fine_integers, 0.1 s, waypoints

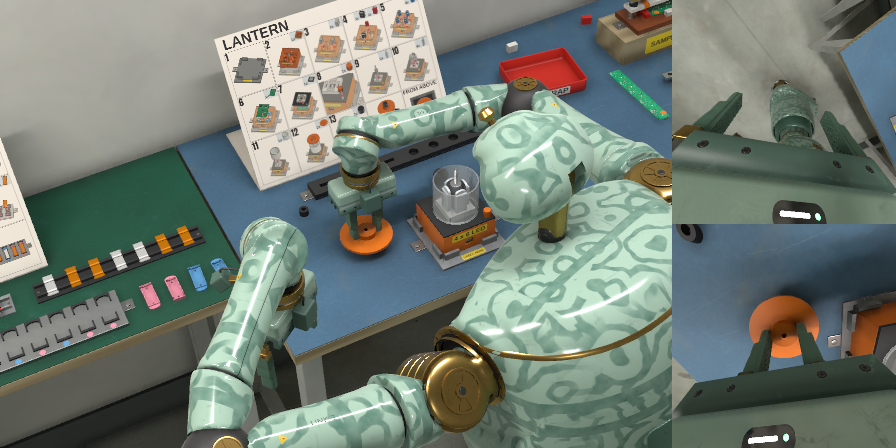R 573 -65 41, -1 0 -100, -33 -94 1, 35. L 350 299 217, 0 0 -100, 32 -95 0, 110. Base. Camera -483 887 1471, 54 -45 -71, -69 -72 -7
57318,-6471,4117,30918,-5226,-145,3510,35040,29901,21714,30968,5151,2,11000,0,0,0

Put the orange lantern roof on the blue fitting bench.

57293,-6441,3055,30991,-5091,-75,3126,35052,29814,21768,31019,5009,-38,11000,15,60,2
